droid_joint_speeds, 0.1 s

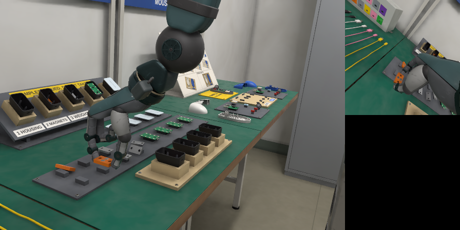R joints 83 49 118 -24 9, 141 -511 69, 9 0 -100, 0 -100 0, 17, tips 15 24 124, 15 69 126, 7 44 66. Torso joints 730. Base. Camera 562 -167 310, -86 -44 -28, -48 88 8

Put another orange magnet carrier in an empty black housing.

[-0.01, -0.21, 0.56, -0.35, 0.00, 0.97, 0.000, 0.000, 0.000, 0.000, 0.000, 0.000, 0.000, 0.000, 0.000, 0.000, 0.000, 0.000, 0.00]
